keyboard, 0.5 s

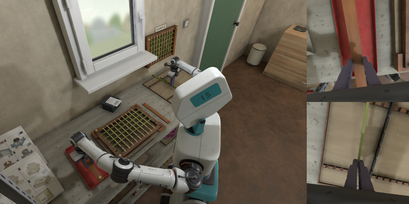R 199 1065 1337, -1 100 1, 64 0 77, 5. L -359 1036 527, 0 100 0, 71 0 71, 29. Base. Camera 1147, 2 69 72, 100 -2 0

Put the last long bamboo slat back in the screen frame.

R> a51 r9 s104 q17 x5 L> x29
